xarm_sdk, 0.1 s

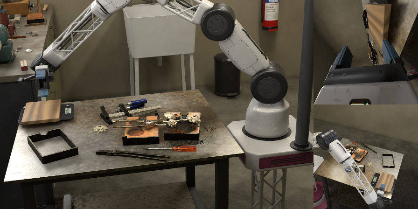R 979 -161 89, 1 98 -18, 0 -18 -98, 80. Camera 768 1829 752, -13 -92 -37, -99 16 -5
arm.set_servo_cartesian([978.5, -160.7, 88.9, -100.2, -0.2, -0.4])
arm.set_gripper_position(720)

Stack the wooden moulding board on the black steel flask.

arm.set_servo_cartesian([979.0, -153.7, 68.6, -100.2, -0.2, -0.4])
